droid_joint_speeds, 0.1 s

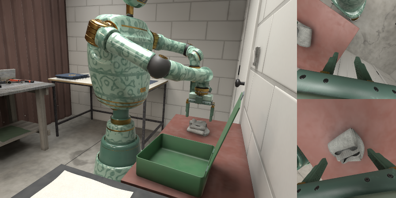R joints 72 1 -89 70 -143 99 -50, 463 35 879, 0 -1 -100, 100 -1 0, 110. L joints 80 58 -91 126 -136 101 -117, 365 235 966, 0 0 -100, -43 90 0, 45. Torso joints 381. Base. Camera 670 -931 1201, -45 86 -24, 88 47 4

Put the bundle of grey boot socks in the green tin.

[-0.22, -0.16, -0.13, -0.45, 0.07, -0.40, -0.02, 0.00, -0.01, 0.00, 0.00, -0.01, 0.00, -0.01, 0.00, 0.59, 0.002, 0.000, 0.000, 0.00]
